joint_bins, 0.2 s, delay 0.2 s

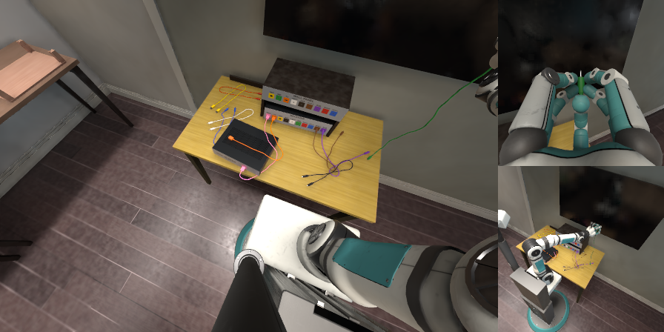R joints 21 -13 122 2 -20 142, 623 -218 1444, 93 -37 2, -20 -55 -81, 20, tips 0 -22 147, 21 -7 147, 9 6 144, 12 -17 93, -9 -6 144. Torso joints 714. Base. Camera -3 209 1637, 39 16 -91, 37 -93 0

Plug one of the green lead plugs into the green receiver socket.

128 128 128 128 128 128 8 128 128 128 128 128 128 128 128 128 128 128 128 128 128 128 128 128 128 128
